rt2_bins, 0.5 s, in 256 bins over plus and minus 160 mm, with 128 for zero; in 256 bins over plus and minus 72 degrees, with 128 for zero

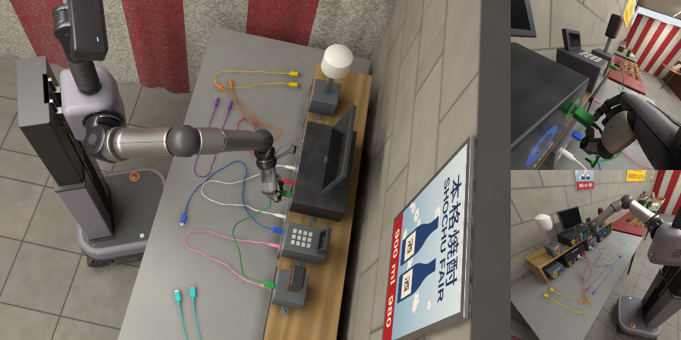R 579 -349 220, 43 -24 -87, -42 -91 4, 7, tips 14 22 91, 16 47 92, 5 36 58, -9 34 52. Base. Camera 253 -946 1816, 15 40 -91, 98 -21 7

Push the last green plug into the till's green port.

0 130 127 132 128 128 128 255 129 137 125 129 120 122 128 129 125 128 129 125 128 128 128
